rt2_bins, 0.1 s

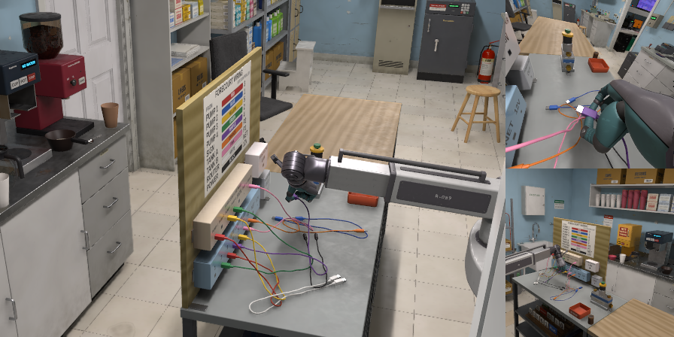R 694 -56 147, 35 -20 -91, -57 -82 -4, 0, tips 17 36 105, 19 59 103, 7 32 69, -8 29 64, -17 31 56. Base. Camera 367 1699 1028, 24 -89 -40, -96 -27 2

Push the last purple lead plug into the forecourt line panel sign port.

0 128 145 135 128 127 140 255 127 126 129 127 130 129 128 128 128 128 128 128 128 128 128 128 128 128
